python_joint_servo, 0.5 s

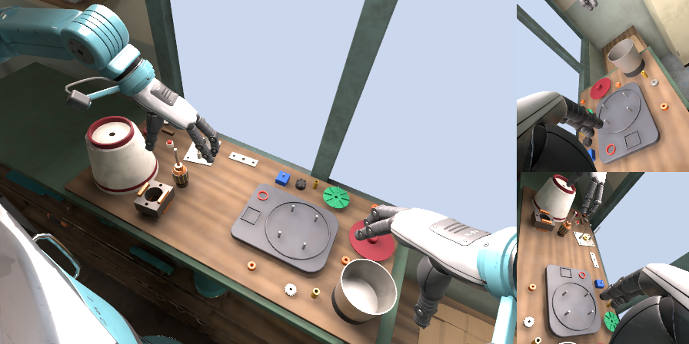R joints 88 81 -60 119 112 -74 -20, 403 -291 295, 0 0 -100, 50 86 0, 96, tips 15 -12 123, 22 105 124, 5 106 125. L joints 89 53 -72 130 82 -67 18, 400 109 236, -1 0 -100, -50 86 0, 96, tips 15 12 123, 21 -106 124, 4 -106 125. Torso joints 296. Base. Camera 165 -236 657, 53 37 -76, 63 -78 7
right.servo_j([1.536, 1.408, -1.045, 2.078, 1.948, -1.288, -0.350])
right.gripper.move(0.096)
right.move_thumb(0.015, -0.012, 0.123)
right.move_index(0.022, 0.105, 0.124)
right.move_middle(0.005, 0.106, 0.125)
left.servo_j([1.553, 0.924, -1.256, 2.268, 1.439, -1.161, 0.316])
left.gripper.move(0.096)
left.move_thumb(0.015, 0.012, 0.123)
left.move_index(0.021, -0.106, 0.124)
left.move_middle(0.004, -0.106, 0.125)
torso.move(0.296)
base.move(0.000, 0.000, 0.000)

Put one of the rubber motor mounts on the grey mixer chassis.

right.servo_j([1.500, 1.416, -1.080, 2.164, 1.724, -1.173, -0.028])
right.gripper.move(0.084)
right.move_thumb(0.015, -0.002, 0.124)
right.move_index(0.024, 0.092, 0.126)
right.move_middle(0.006, 0.096, 0.125)
